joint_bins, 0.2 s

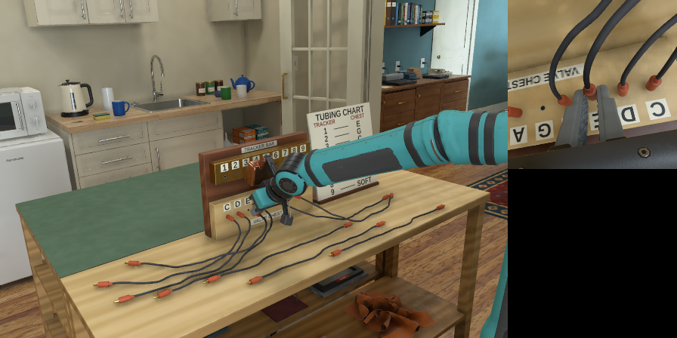R joints 49 -9 120 -25 23 32, 453 -512 79, 35 -66 -67, 88 47 0, 12. Base. Camera 610 638 568, -13 -95 -30, -99 14 -4

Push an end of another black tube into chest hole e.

128 128 128 128 128 128 0 128 128 128
